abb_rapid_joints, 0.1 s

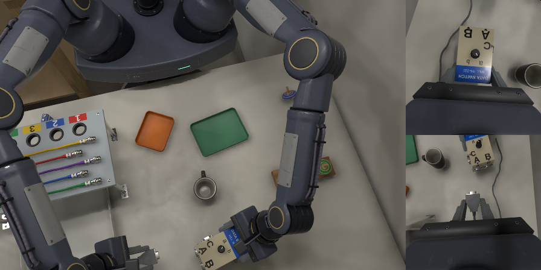R joints 13 68 29 44 -18 73 -88, 661 -135 128, -2 50 -87, 100 4 0, 32. L joints 9 73 24 50 -16 53 -72, 675 71 60, 11 -49 -87, -97 -23 0, 70. Torso joints 575. Base. Camera 663 -10 910, -32 9 -94, 23 97 1
T_ROB_R: MoveAbsJ [13.4,68.3,29.1,43.9,-18.1,72.6,-87.9], vmax, fine, tool0;
T_ROB_R: g_MoveTo 31.9;
T_ROB_L: MoveAbsJ [9.0,73.3,23.5,49.8,-16.2,53.1,-72.0], vmax, fine, tool0;
T_ROB_L: g_MoveTo 69.8;
Set_torso [574.9];
Set_base [0.0,0.0,0.0];

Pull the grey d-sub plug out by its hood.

T_ROB_R: MoveAbsJ [13.4,68.3,29.1,44.0,-18.1,72.5,-87.9], vmax, fine, tool0;
T_ROB_R: g_MoveTo 0.3;
T_ROB_L: MoveAbsJ [10.5,75.4,22.8,50.9,-16.3,48.6,-71.9], vmax, fine, tool0;
T_ROB_L: g_MoveTo 59.8;
Set_base [0.1,0.0,0.0];
